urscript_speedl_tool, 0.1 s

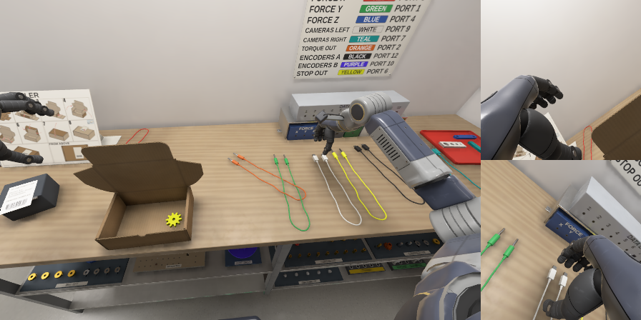R 296 444 537, -1 100 -1, -7 1 100, 60, tips 15 9 124, 21 84 125, 4 85 125, -12 85 122, -28 87 109. L -395 224 302, 6 76 64, -7 65 -76, 80, tips 15 1 124, 21 -94 126, 4 -94 125, -13 -94 122, -27 -94 107. Base. Head -5 44. Camera 1470, 0 70 72, 100 0 0

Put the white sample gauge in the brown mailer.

speedl(in_tool([-0.244, 0.156, -0.011, 0.00, -0.03, 0.18]), a=5) # right
rq_move(94) # right
set_thumb([0.000, 0.000, 0.000]) # right
set_index([0.000, 0.000, 0.000]) # right
set_middle([0.000, 0.000, 0.000]) # right
set_ring([0.000, 0.000, 0.000]) # right
set_little([0.000, 0.000, 0.000]) # right
speedl(in_tool([0.000, 0.000, 0.000, 0.00, 0.00, 0.00]), a=5) # left
rq_move(43) # left
set_thumb([0.000, 0.000, 0.000]) # left
set_index([0.000, 0.000, 0.000]) # left
set_middle([0.000, 0.000, 0.000]) # left
set_ring([0.000, 0.000, 0.000]) # left
set_little([0.000, 0.000, 0.000]) # left
set_base([0.000, 0.000, 0.00])
set_head([0.00, 0.00])
